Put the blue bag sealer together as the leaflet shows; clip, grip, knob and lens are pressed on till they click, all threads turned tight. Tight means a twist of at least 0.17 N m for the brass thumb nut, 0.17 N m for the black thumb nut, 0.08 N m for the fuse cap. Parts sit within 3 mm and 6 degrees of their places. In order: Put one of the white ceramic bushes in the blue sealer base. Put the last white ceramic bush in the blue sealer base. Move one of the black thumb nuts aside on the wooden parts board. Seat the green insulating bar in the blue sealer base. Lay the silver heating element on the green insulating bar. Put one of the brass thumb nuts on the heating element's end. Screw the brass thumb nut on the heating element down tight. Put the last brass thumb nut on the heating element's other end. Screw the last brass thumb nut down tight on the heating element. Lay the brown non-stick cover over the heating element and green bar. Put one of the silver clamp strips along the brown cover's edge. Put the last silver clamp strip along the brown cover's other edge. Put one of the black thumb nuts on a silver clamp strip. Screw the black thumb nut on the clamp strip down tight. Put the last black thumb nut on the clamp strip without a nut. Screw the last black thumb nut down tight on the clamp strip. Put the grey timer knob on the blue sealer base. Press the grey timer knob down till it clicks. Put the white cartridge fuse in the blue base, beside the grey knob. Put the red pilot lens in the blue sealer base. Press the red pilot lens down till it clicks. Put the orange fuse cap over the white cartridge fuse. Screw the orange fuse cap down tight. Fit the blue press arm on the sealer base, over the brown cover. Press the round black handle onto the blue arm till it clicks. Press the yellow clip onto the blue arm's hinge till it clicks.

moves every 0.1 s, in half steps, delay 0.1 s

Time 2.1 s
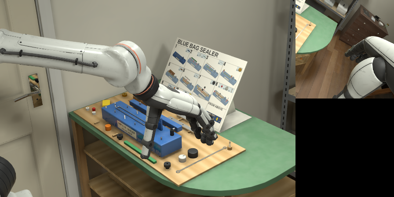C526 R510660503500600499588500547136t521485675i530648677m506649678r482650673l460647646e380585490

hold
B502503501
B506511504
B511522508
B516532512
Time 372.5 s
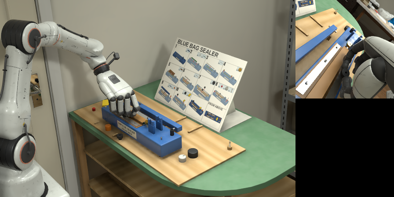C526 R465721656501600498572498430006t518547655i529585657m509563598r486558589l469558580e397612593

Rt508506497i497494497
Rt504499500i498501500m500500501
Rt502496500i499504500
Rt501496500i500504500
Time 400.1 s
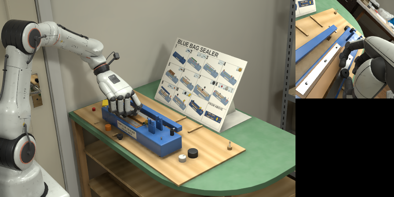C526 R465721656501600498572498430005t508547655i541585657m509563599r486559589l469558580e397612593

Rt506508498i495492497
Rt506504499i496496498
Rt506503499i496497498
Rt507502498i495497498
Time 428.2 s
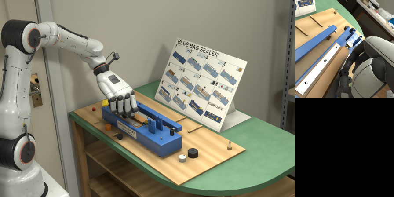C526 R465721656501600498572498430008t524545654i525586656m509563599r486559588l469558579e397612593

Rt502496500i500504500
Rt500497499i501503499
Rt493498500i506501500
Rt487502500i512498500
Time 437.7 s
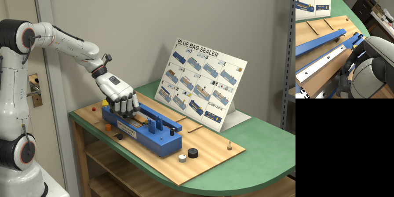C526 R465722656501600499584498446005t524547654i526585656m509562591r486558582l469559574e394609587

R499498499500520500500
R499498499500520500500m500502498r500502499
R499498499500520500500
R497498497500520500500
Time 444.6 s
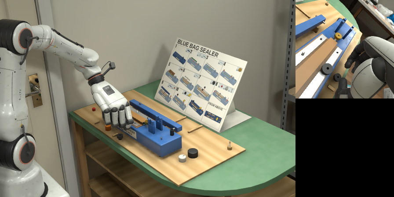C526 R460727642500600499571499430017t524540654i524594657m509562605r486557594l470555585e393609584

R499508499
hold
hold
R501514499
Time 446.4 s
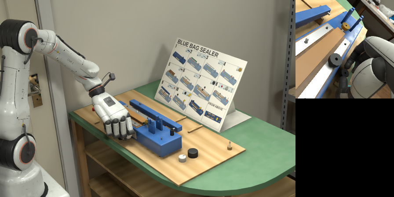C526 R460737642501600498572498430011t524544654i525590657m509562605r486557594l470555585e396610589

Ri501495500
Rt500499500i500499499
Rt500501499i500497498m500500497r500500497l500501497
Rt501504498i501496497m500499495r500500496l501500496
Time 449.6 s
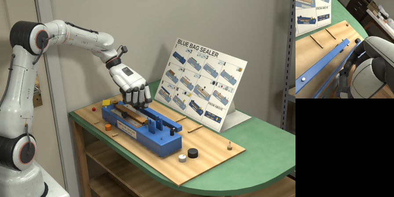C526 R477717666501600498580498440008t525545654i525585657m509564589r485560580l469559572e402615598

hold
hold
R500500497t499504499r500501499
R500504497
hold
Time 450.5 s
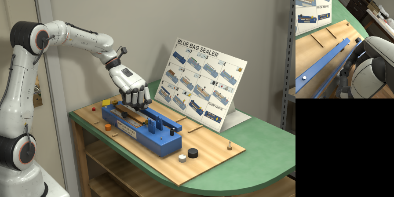C526 R477718666501600498580498440008t524545654i525585657m509564589r486561580l469559572e402615599

hold
hold
R499502499
R499504499
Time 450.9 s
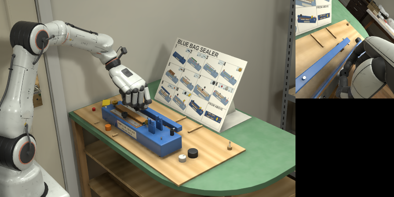C526 R477719666501600498580498440008t524545654i525585657m509564589r486561580l469559572e402615599

R500506497
hold
R499502499
R499498499
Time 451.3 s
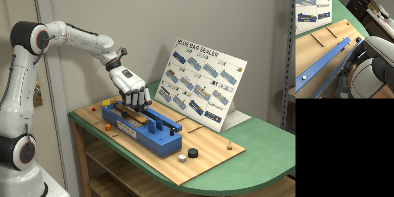C526 R477720666501600498580498440008t524545654i525586657m509564589r486561580l469559572e402615599

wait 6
Rt501502499i501496498
Rt500501500i500499500
Rt500499500i500501500
Rt500498500i500501500
Rt500497500i500502500
Rt500497500i500502500
Ri500503499
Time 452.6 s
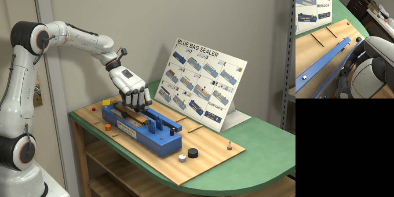C526 R477720666501600498580498440011t524544654i525588658m509564589r486561580l469559572e402615599

hold
Ri499503499m500499505r500499502l501498503
Ri499501500m500499508r500499505l501496504
R500500497m500499508r500498505l501497508
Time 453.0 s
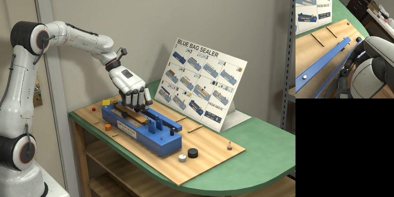C526 R477720666501600498580498440015t524542654i525591657m509564590r486560580l469559573e402615599

R500504497501500501500m500500508r500498509l500499505
R500506497m499499508l500500503
Rr500499507l501500502
Rm500500503r500500503l501500502
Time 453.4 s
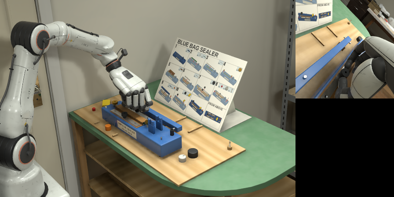C526 R477721666501600499580499440014t524541654i524592657m509562603r486557591l469556580e402615599

Rr500500502l501500502
Rm500500501r500500501l500500503
Rt501504500i501495499
Rt501505500
Ri501495500
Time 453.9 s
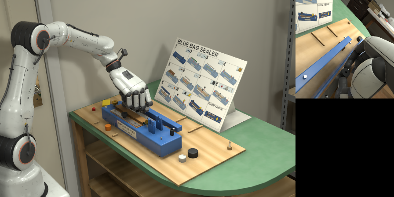C526 R477721666501600499580499440013t524542654i524591657m509561605r486557594l469555584e402615599

Ri500495500
Rt500498500i500499500
Rt500500499i500498498m500500498r500500498l501500499
Rt500503498i501496497m500500495r500500496l501501496
Rr500500496
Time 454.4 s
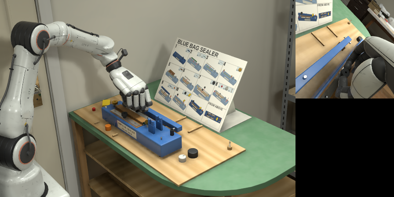C526 R477721666501600499580499440008t525545654i525587656m509561603r486557592l470556583e402615599

Rt501504499i501495499m500500495r500500496l501501496
Rt500504499m500500496r500500496l501501497
Rm500500496r500500496l501501497
Rt500504499i500495498m500500496r500501496l500501497
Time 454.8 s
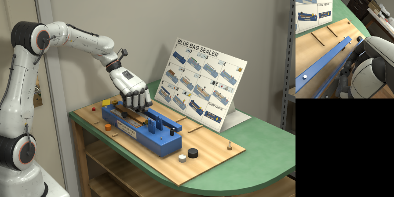C526 R477721666501600499580499440007t524546654i526586657m509562597r486557587l470557578e402615599

Rm500500496r500501496l500501497
Rm500500496r500501496l500501497
Ri501495498m500501496r499501496l500501497
hold
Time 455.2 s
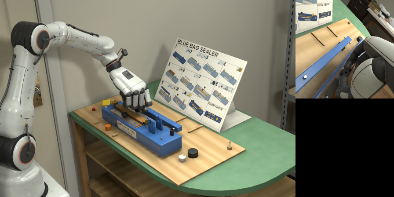C526 R477721666501600499580499440007t524546654i525586656m509562591r486558582l469559574e402615599

Rm500502498r499502498l500501498
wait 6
Ri501497499m500500501r500500501l500500501
Rt500497500i500504500m500500503r500499503l500499502
Rt499495500i501505500m500499504r500499504l501499503
Rt494496500i505503500m500499504l501499503
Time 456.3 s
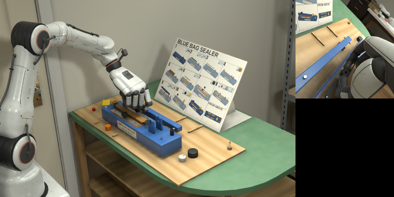C526 R477721666501600499580499440010t524545654i525588656m509564591r486559582l468559574e402615599

Rt488501500i511498500m500500503r500500503
Rt485506500i514494500m500500503l501500502
Rt489508500i510493500r500500502
Rt496507499i504493499m500500502
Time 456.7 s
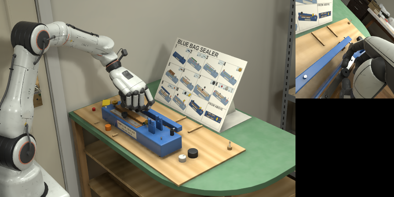C526 R477721666501600499580499440008t510546654i539586657m509563596r486559585l469558577e402615599

Rt502507499i497493498r500499502l500500501
Rt506508499i495492498m500500501
Rt506505499m500500501
Rt506503499i496496498l501500501
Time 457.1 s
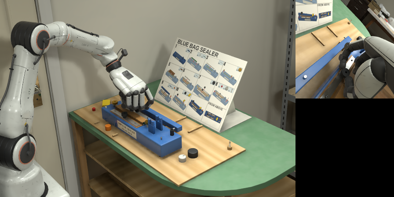C526 R477721666501600499580499440000t509553654i539580656m509563597r486558587l469558578e402615599

Rt506502499i495497498m500500501r500500501
Rt507502498i494497497
Rt508502498i494497497
Rt509503498i494497497
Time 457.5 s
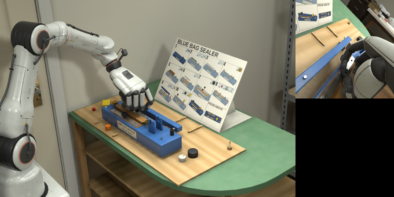C526 R477721666501600499580499440002t513550654i535583657m509563598r486558588l470558579e402615599

Rt509504498i494496497
Rt509504498i495495498m500500501
R499498499t508505498i496495498
Rt504498500i498501500
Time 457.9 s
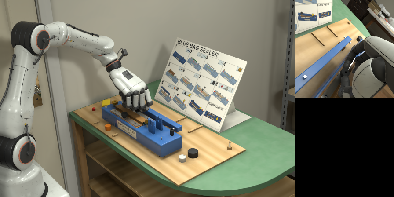C526 R477721666501600499580499440006t521547654i527586657m509563599r486558588l470558579e402615599

Rt502496500i499504500
Rt501495499i500505499
Rt496497499i503503499
Rt490500500i509499500
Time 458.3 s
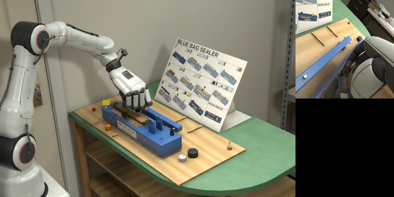C526 R477721666501600499580499440013t524542654i525590657m509563599r486558588l470558579e402615599

Rt486504500i514495500
Rt487507500i513493500
Rt493507500i506494500
Rt500508500i499493499
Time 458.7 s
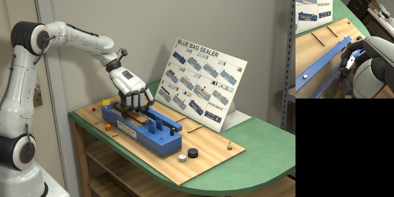C526 R477721666501600499580499440008t510546654i540586657m509563599r486558588l470558579e402615599

Rt505508499i495492498
Rt506508499i495492498
Rt505504499i496495498
Rt506503499i496496498
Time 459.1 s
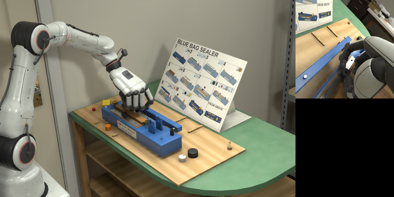C526 R477721666501600499580499440000t510553654i539580657m509563599r486558588l470558579e402615599

Rt507502498i495497497
Rt508501498i494497497
Rt509502498i493497497
Rt510503498i494496497
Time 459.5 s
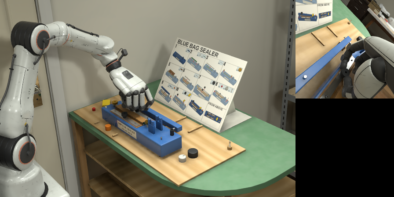C526 R477721666501600499580499440001t513550654i535583657m509563599r486558588l470558579e402615599

Rt510504498i494496497
Rt509505497i496495497
Ri497494497
Rt503497499i499502499
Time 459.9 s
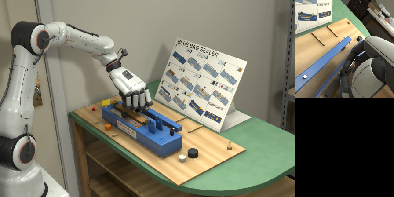C526 R477721666501600499580499440007t522547654i527587657m509563599r486558588l470558579e402615599

Rt501495500i500504500
Rt499495500i502504500
Rt493498500i507501500
Rt487503500i512497500
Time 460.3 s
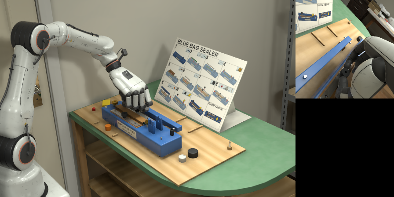C526 R477721666501600499580499440013t524542654i526590657m509563599r486558588l470558579e402615599

Rt485507500i513493500
Rt490508500i508493500
Rt497507500i502493499
Rt504507499i497493498
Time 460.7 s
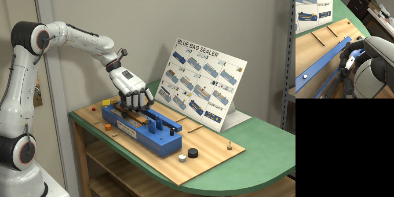C526 R477721666501600499580499440003t507549654i541584657m509563599r486558588l470558579e402615599

Rt506508498i495492497
Rt506505499i495494498
Rt506503499i496495498
Rt507502498i495496497
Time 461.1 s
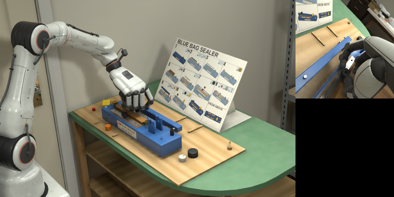C526 R477721666501600499580499440000t510552654i539581657m509563599r486558588l470558579e402615599

Rt508502498i494496497
Rt509502498i493497497
Rt510503498i493496497
Rt510504498i494495497
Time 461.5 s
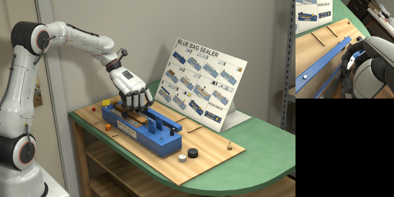C526 R477721666501600499580499440004t514549654i534584657m509563599r486558588l470558579e402615599

Rt509505498i495494497
Rt507506498
Rt503498499i498501499
Rt501495499i500504499
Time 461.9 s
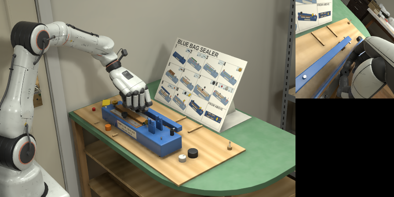C526 R477721666501600499580499440007t523547655i526586657m509563599r486558588l470558579e402615599

hold
Rt495497500i504502500
Rt489501500i510499500
Rt485505500i514495500
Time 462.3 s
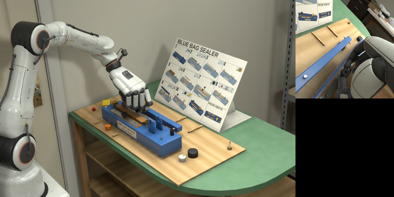C526 R477721666501600499580499440014t521542654i528590657m509563599r486558588l470558579e402615599

Rt487507500i511493500
Rt494507500i505493500
Rt502508500i499493499
Rt506508499i495492498
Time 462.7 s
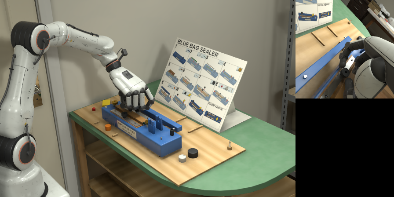C526 R477721666501600499580499440003t507549654i541583657m509563599r486558588l470558579e402615599

Rt507506499i495494498
hold
Rt506503498i496496497
Rt507502498i495497497
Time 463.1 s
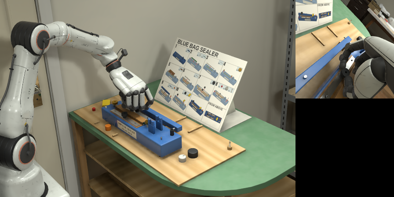C526 R477721666501600499580499440000t511552654i538581657m509563599r486558588l470558579e402615599

Rt509502498i494497497
Rt509502498i493497497
Rt509503498i493496497
Rt508504497i494495497
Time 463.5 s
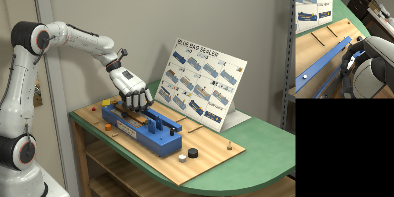C526 R477721666501600499580499440004t516549654i533584657m509563599r486558588l470558579e402615599

Rt508505497i496495497
Rt504499500i498500500
Rt502496500i499503500
Rt501495500i500505500
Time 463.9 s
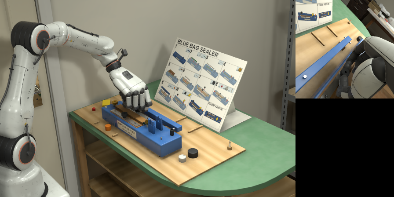C526 R477721666501600499580499440007t524546654i525586657m509563599r486558588l470558579e402615599

Rt497496500i502503499
Rt492499500i508500500
Rt486504500i513496500
Rt486507500i513493500
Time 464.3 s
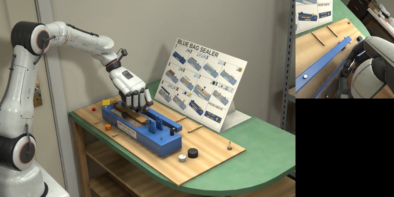C526 R477721666501600499580499440013t518542654i531590657m509563599r486558588l470558579e402615599

Rt491507500i507493500
Rt499507499i501493499
Rt504508499i496493498
Rt506508498i495493497
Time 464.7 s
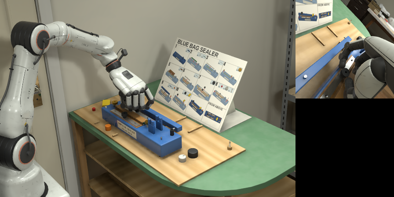C526 R477721666501600499580499440001t508550654i541582657m509563599r486558588l470558579e402615599

Rt506504499i496495498
Ri496496498
Rt506502499i495496498
Rt508502498i494497497
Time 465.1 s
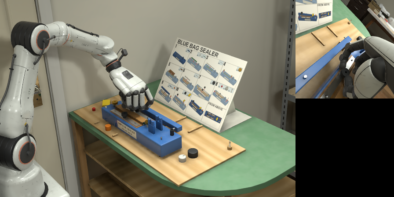C526 R477721666501600499580499440000t511553654i538581657m509563599r486558588l470558579e402615599

Rt509502498i494497497
Rt510502498i494497497
Rt510503498i494496497
Rt509505498i495495497
